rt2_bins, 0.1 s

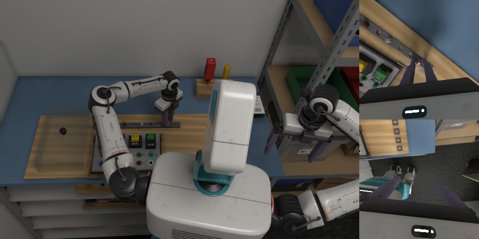R 240 -240 1212, 0 0 -100, 0 -100 0, 128. L 531 198 905, 0 0 -100, 85 -53 0, 27. Base. Camera -352 70 2030, 62 5 -78, 16 -98 7

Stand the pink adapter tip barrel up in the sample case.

0 128 128 128 128 128 128 0 128 128 127 128 128 128 200 128 128 128
